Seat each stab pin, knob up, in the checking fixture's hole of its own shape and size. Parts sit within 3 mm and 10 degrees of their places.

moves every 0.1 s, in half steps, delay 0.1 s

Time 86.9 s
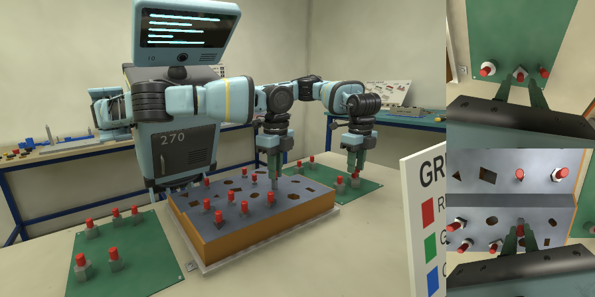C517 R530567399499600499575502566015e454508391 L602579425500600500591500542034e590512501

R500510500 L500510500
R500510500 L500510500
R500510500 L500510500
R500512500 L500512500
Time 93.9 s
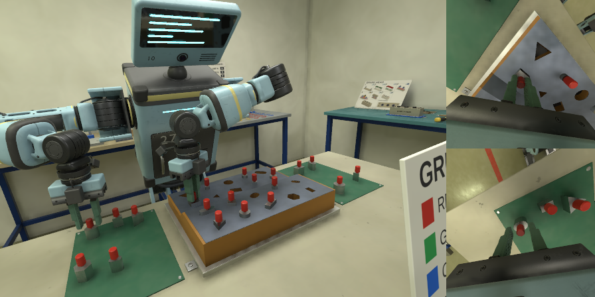C517 R403583379500600500596500528034e329519398 L470578397499600500555500583015e536502432

hold
L500500500
hold
hold
hold
L500498500
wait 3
R500500500502502500477 L500500500500500500519
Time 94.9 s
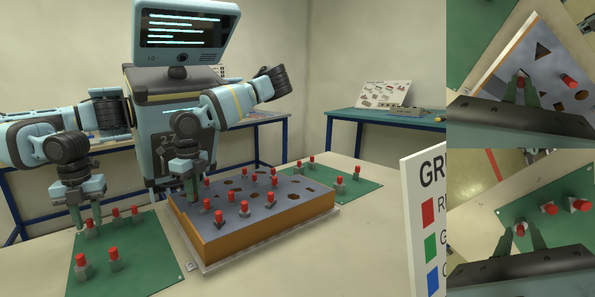C517 R403584379500600500596500528034e329519398 L470578397500600500555500583015e536502432

hold
R500500500500500500500
hold
hold
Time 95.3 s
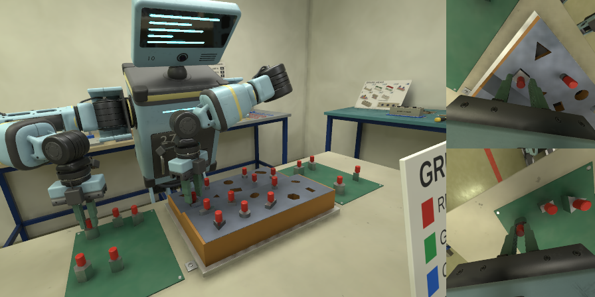C517 R403584379500600500596500527015e329519398 L470578397500600500555500583034e536502432

R500484500 L502484502500502500500
R500464500 L505464503500504500500
R504438501500498500500 L521448513500508500500
R513416502500494500500 L539440528500514500500
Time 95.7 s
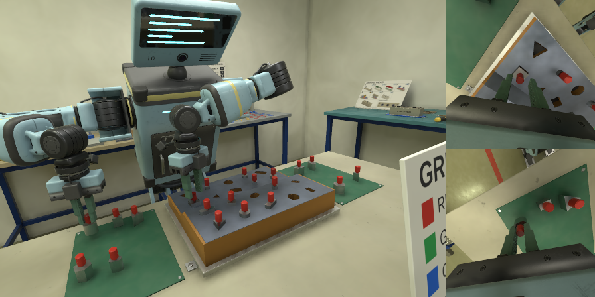C517 R403579379500600500596500527015e329519399 L471573397500600500557500582034e537501433

R536416506500490500500 L564456541500516500500
R560428508500490500500 L582482552500514500500
R583448508500490502500e571458432 L592500559502514500500e584490560
R593462508500490502500e585456428 L594504559502514500500
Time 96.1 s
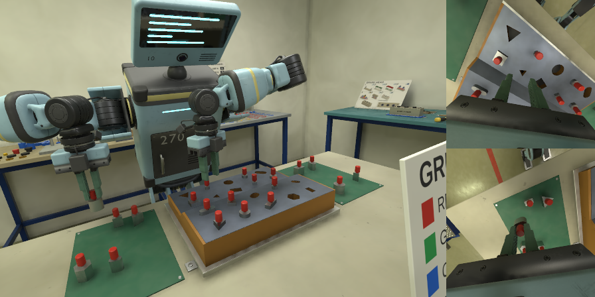C517 R413562380500600500594500533015e334514393 L485566407499600499566501575034e550496441

R597474511500490500500e594458435 L594504559502514500500
R600482513500490498500 L592504559500514500500
R599486511500490498500 L592504559500514498500
R599490511502490500500 L592504559502516498500e567512590
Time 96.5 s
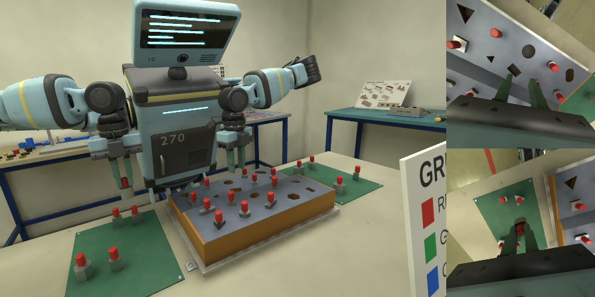C517 R434557382500600500592500540015e354505378 L505567419499600499573501568034e568496457

R599492511502490500500 L592504559502516500500e563512601
R599494511500490498500 L592504559502514500500e555516606
R600494513500490498500 L592504559502514500500e548522611
R600492513500492498500 L590504559502514500500e538524613
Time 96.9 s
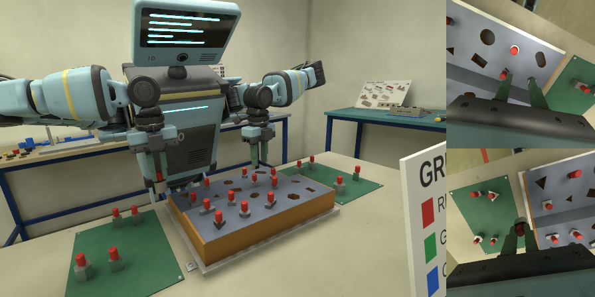C517 R455556385500600500588500547015e377500370 L525567432500600500581500559034e582499479

R599492511500492500500 L590504559500514500500e529528619
R597492511500490500500 L592502559500514500500e520530622
R597494511500490500500 L592504561502514500500e508532616
R599494511500490498500 L590504559502514498500
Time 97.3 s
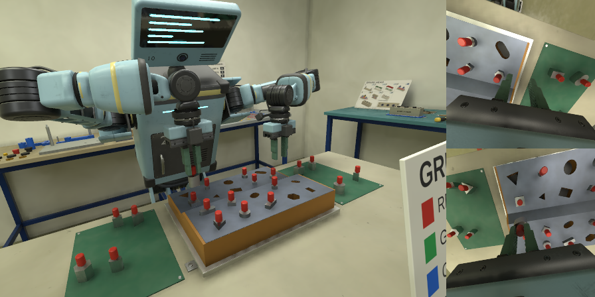C517 R477554387499600501585500553015e399498369 L545568444499600500587501550034e589505505

R599498511500490498500 L592506559500514498500
R599504511500490498500 L592508559500514500500
R597512511500490498500 L592508559502516500500
R593522510500490500500 L589512557502516500500
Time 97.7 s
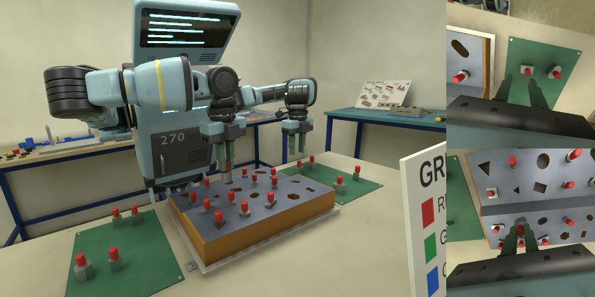C517 R498554389500600501581500559015e420499373 L565569457499600499591501540034e588514529

R576534507500490500500 L578518551500514500500
R554542505500490498500 L567524543500514498500
R529540501498492498500 L546524528500512498500
R512530500 L523522514502510498500
